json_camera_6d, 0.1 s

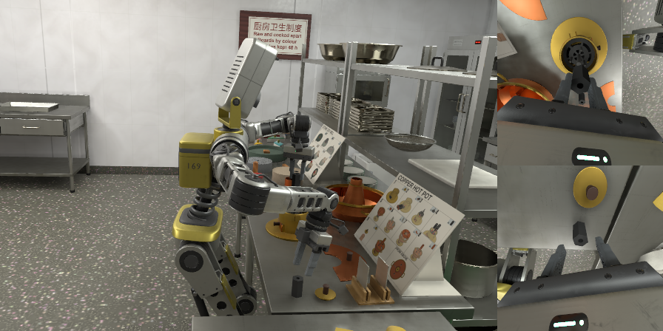R 158 293 1209, -28 95 16, 41 27 -87, 56. L 188 41 1622, -6 96 28, -92 -16 35, 30. Base. Camera 690, 5 -96 -27
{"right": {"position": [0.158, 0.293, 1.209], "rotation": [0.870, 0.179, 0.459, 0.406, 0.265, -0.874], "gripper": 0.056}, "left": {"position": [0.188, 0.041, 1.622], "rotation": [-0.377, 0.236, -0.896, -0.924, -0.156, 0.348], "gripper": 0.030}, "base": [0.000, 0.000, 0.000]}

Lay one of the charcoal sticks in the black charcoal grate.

{"right": {"position": [0.158, 0.293, 1.209], "rotation": [0.871, 0.179, 0.459, 0.406, 0.266, -0.874], "gripper": 0.056}, "left": {"position": [0.178, 0.060, 1.599], "rotation": [-0.402, 0.229, -0.887, -0.914, -0.155, 0.375], "gripper": 0.020}, "base": [0.000, 0.000, 0.000]}
